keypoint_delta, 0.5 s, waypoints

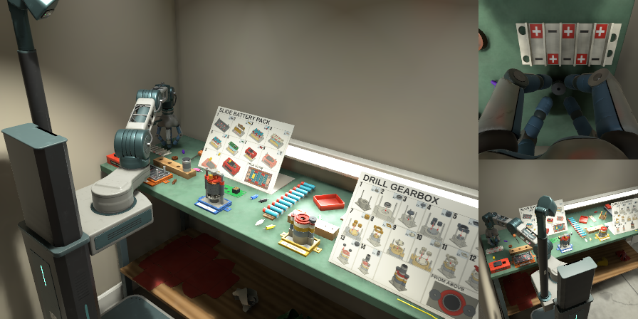R -353 758 1879, 0 100 -1, -11 1 99, 34, tips 0 -27 158, 26 0 157, 0 26 157, -26 0 157. Base. Camera 791, 1 41 91, 100 -1 0

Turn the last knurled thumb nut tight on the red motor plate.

R500512500501500496499500504t500500500i500500500m500500500r499500500 B500500500
